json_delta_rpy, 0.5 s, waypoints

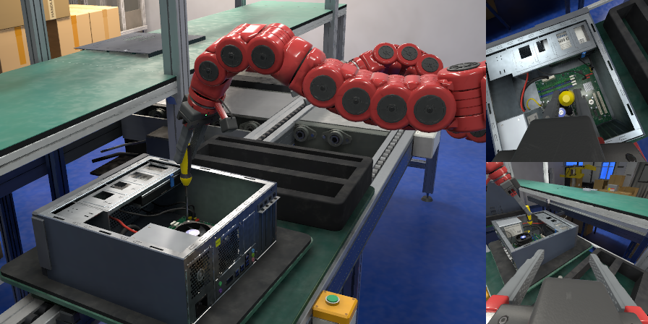R 703 -182 1127, 70 64 -32, 67 -74 -4, 80. L 823 191 1085, 43 -13 -89, -32 -95 -2, 23. Camera 237 1121 1518, 40 -83 -38, -90 -43 -1

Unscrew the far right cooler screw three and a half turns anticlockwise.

{"right": {"position": {"x": -0.1, "y": 0.6, "z": 0.0}, "rotation": {"roll": 0.0, "pitch": -0.1, "yaw": 0.0}}, "left": {"position": {"x": -8.4, "y": 0.7, "z": -0.1}, "rotation": {"roll": 0.8, "pitch": -2.2, "yaw": -21.7}, "grip": 0.00}}
